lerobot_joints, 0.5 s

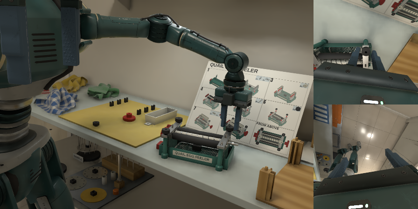R joints 12 116 13 117 -55 99 -150, 303 -373 1243, 0 0 -100, 0 -100 0, 110. L joints 92 35 -111 62 101 -72 88, 584 286 957, 1 0 -100, 89 -46 0, 35. Torso joints 477. Base. Camera 481 -707 1304, -14 95 -28, 99 16 4
{"right_j1.pos": 12.0, "right_j2.pos": 116.2, "right_j3.pos": 12.5, "right_j4.pos": 117.0, "right_j5.pos": -55.3, "right_j6.pos": 98.9, "right_j7.pos": -150.0, "right_grip.pos": 100, "left_j1.pos": 91.6, "left_j2.pos": 34.9, "left_j3.pos": -111.5, "left_j4.pos": 62.3, "left_j5.pos": 100.7, "left_j6.pos": -72.3, "left_j7.pos": 88.4, "left_grip.pos": 32, "t1.pos": 476.7, "forward.pos": 0.0, "left.pos": 0.0, "turn_left.pos": 0.0}

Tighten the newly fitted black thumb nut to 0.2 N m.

{"right_j1.pos": 11.9, "right_j2.pos": 116.2, "right_j3.pos": 12.7, "right_j4.pos": 116.9, "right_j5.pos": -55.2, "right_j6.pos": 99.1, "right_j7.pos": -150.1, "right_grip.pos": 100, "left_j1.pos": 92.5, "left_j2.pos": 34.7, "left_j3.pos": -113.3, "left_j4.pos": 62.5, "left_j5.pos": 102.1, "left_j6.pos": -71.4, "left_j7.pos": 132.6, "left_grip.pos": 32, "t1.pos": 475.7, "forward.pos": 0.2, "left.pos": 0.0, "turn_left.pos": 0.0}
